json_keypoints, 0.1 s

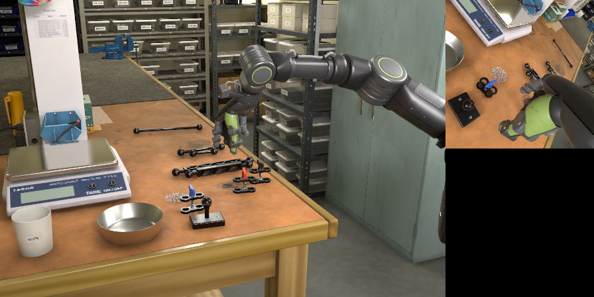R 590 11 191, -12 8 -99, 83 -54 -14, 44, tips 25 25 115, 26 101 109, 6 68 110, -12 53 103, -27 46 85. Camera 160 963 535, 41 -86 -32, -90 -43 -1
{"arm": {"points": [604.1, 2.1, 309.9, 563.4, 28.6, 195.6, 616.2, -6.1, 186.5], "thumb": [25.0, 24.7, 114.9], "index": [26.3, 101.2, 109.2], "middle": [5.5, 68.2, 110.3], "ring": [-11.7, 53.0, 103.1], "little": [-27.4, 45.8, 84.7]}}

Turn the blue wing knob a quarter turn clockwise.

{"arm": {"points": [604.1, 2.0, 309.9, 547.1, 39.2, 198.4, 632.7, -17.0, 183.9], "thumb": [16.0, -2.0, 113.7], "index": [25.7, 99.8, 109.7], "middle": [6.5, 97.6, 114.9], "ring": [-12.1, 96.7, 111.7], "little": [-29.8, 93.6, 93.1]}}
